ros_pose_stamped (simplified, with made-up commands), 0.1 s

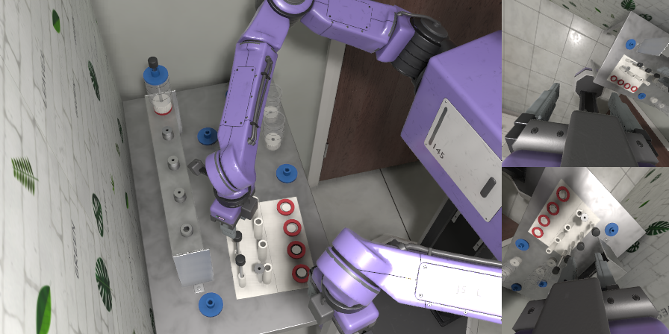R 524 -157 995, 0 -1 -100, 80 60 -1, 36. L 493 143 1184, 0 0 -100, 0 -100 0, 94. Base. Camera 719 317 2020, -24 -48 -85, -90 44 0
right_pose: {position: {x: 0.5236, y: -0.1574, z: 0.9949}, orientation: {x: 0.448, y: 0.894, z: -0.003, w: 0.000}}
right_gripper: {position: 0.0362}
left_pose: {position: {x: 0.4933, y: 0.1434, z: 1.1838}, orientation: {x: -1.000, y: 0.000, z: 0.000, w: 0.000}}
left_gripper: {position: 0.0940}
base: {forward: 0.0000, left: 0.0000, turn_left: 0.000}

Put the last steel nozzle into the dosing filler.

right_pose: {position: {x: 0.5012, y: -0.1151, z: 0.9547}, orientation: {x: 0.393, y: 0.920, z: 0.001, w: -0.004}}
left_pose: {position: {x: 0.4936, y: 0.1433, z: 1.1837}, orientation: {x: -1.000, y: 0.000, z: 0.000, w: 0.000}}
base: {forward: 0.0002, left: 0.0000, turn_left: 0.000}
